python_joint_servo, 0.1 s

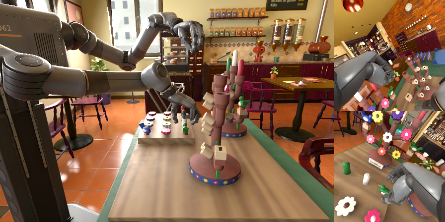R joints 65 1 -72 63 35 -54 63, 593 243 102, -7 17 -98, 92 40 1, 48, tips 17 14 124, 26 78 125, 6 78 125, -13 40 67. L joints 19 61 1 120 68 -52 16, 620 259 374, 40 -35 -85, -81 30 -50, 0, tips 16 -41 123, 24 -52 125, 6 -50 124, -13 -41 61. Torso joints 712. Base. Camera 824 -410 369, -41 86 -31, 91 42 -2
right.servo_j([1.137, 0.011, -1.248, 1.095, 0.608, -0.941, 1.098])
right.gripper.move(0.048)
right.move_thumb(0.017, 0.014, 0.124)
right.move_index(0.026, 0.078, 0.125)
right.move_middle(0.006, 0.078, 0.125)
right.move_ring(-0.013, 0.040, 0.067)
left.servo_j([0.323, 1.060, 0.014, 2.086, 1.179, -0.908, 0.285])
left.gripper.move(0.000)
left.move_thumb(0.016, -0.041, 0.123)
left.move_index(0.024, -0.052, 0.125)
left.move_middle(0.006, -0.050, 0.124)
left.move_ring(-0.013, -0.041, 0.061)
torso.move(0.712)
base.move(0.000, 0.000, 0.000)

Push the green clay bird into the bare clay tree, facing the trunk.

right.servo_j([1.134, 0.008, -1.249, 1.090, 0.602, -0.942, 1.105])
right.gripper.move(0.044)
right.move_thumb(0.017, 0.015, 0.124)
right.move_ring(-0.013, 0.041, 0.066)
left.move_thumb(0.016, -0.044, 0.122)
left.move_index(0.024, -0.050, 0.124)
left.move_middle(0.006, -0.049, 0.124)
